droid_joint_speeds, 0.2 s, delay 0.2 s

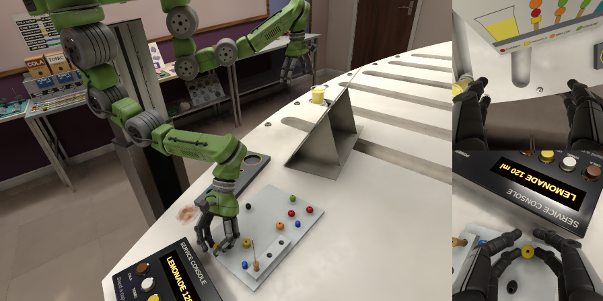R joints -3 -6 55 44 112 110 -41, 540 -313 36, 6 -54 -84, -99 -12 0, 17, tips 19 -16 146, 18 17 146, -18 18 147, -18 -19 146. L joints 34 -6 95 29 74 -163 114, 447 442 242, 0 0 -100, -28 -96 0, 126, tips 18 74 147, 18 -74 147, -18 -74 147, -18 74 147. Torso joints 829. Base. Camera 881 -604 595, -55 65 -52, 80 58 -14

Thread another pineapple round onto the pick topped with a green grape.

[-0.37, -0.47, 0.56, 0.21, -0.40, 0.64, -0.24, 1.00, 0.000, 0.000, 0.000, 0.000, 0.000, 0.000, 0.000, 0.000, 0.000, 0.000, 0.000, 0.000, 0.00, 0.00, 0.00, 0.00, 0.00, 0.00, 0.00, 0.00, 0.000, 0.000, 0.000, 0.000, 0.000, 0.000, 0.000, 0.000, 0.000, 0.000, 0.000, 0.000, 0.000, 0.000, 0.000, 0.00]
